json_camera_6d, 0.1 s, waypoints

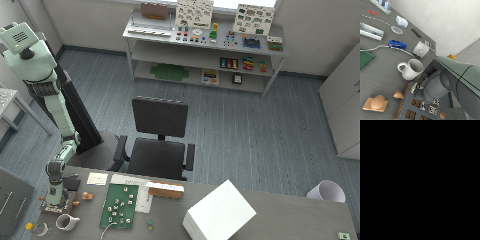R -682 478 1286, -5 55 84, -22 81 -54, 7, tips 19 38 148, 21 74 150, 8 55 76, -13 52 68. Base. Camera 1500, 5 -55 -84
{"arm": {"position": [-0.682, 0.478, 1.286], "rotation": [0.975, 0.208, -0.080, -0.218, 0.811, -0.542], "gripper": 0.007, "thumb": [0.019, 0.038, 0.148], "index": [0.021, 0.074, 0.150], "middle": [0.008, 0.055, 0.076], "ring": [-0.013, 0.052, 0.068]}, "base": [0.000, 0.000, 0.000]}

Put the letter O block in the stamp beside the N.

{"arm": {"position": [-0.731, 0.478, 1.325], "rotation": [0.971, 0.223, -0.084, -0.233, 0.809, -0.539], "gripper": 0.000, "thumb": [0.021, 0.050, 0.145], "index": [0.023, 0.063, 0.147], "middle": [0.008, 0.054, 0.076], "ring": [-0.013, 0.052, 0.068]}, "base": [0.000, 0.000, 0.000]}
